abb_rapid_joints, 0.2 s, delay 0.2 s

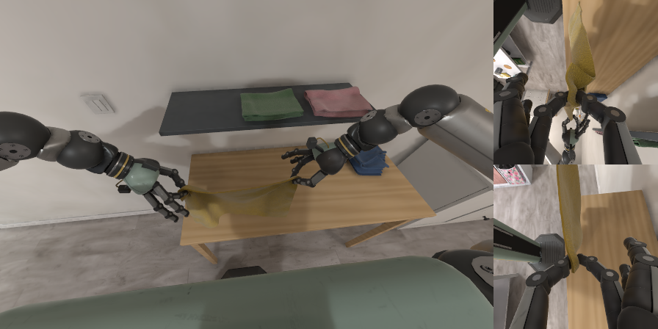R joints 53 74 -40 132 -74 23 151, 389 -188 342, 1 61 -79, 100 -1 0, 0, tips 0 -9 145, 23 78 145, 0 7 148, -23 78 145. L joints 105 75 -100 136 -55 22 -20, 384 154 341, 0 -61 -79, 100 1 -1, 0, tips 0 7 144, 23 -78 145, 0 -5 148, -23 -78 145. Torso joints 826. Base. Head -6 52. Camera 129 -8 766, 61 -6 -79, -10 -99 0
T_ROB_R: MoveAbsJ [52.7,73.9,-39.9,132.4,-74.0,22.6,151.4], vmax, fine, tool0;
T_ROB_R: g_MoveTo 0.0;
T_ROB_R: Set_thumb [0.0,-8.5,145.3];
T_ROB_R: Set_index [23.0,77.7,144.8];
T_ROB_R: Set_middle [0.0,6.6,148.2];
T_ROB_R: Set_ring [-23.0,77.9,145.2];
T_ROB_L: MoveAbsJ [104.5,74.6,-99.9,135.6,-55.1,22.1,-20.0], vmax, fine, tool0;
T_ROB_L: g_MoveTo 0.0;
T_ROB_L: Set_thumb [0.0,7.2,144.2];
T_ROB_L: Set_index [23.0,-77.6,145.3];
T_ROB_L: Set_middle [0.0,-5.5,148.3];
T_ROB_L: Set_ring [-23.0,-77.8,145.4];
Set_torso [826.0];
Set_base [0.0,0.0,0.0];
Set_head [-6.0,52.0];

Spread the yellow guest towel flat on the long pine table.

T_ROB_R: MoveAbsJ [52.8,73.9,-39.9,132.3,-74.1,22.7,151.4], vmax, fine, tool0;
T_ROB_R: Set_thumb [0.0,18.3,129.5];
T_ROB_R: Set_index [23.0,77.5,145.0];
T_ROB_R: Set_middle [0.0,-34.1,119.1];
T_ROB_R: Set_ring [-23.0,77.7,145.3];
T_ROB_L: MoveAbsJ [104.5,74.6,-99.9,135.7,-55.0,22.1,-20.1], vmax, fine, tool0;
T_ROB_L: Set_thumb [0.0,-17.8,129.9];
T_ROB_L: Set_index [23.0,-77.3,145.4];
T_ROB_L: Set_middle [0.0,35.4,117.9];
T_ROB_L: Set_ring [-23.0,-77.7,145.4];
Set_head [-5.9,51.9];
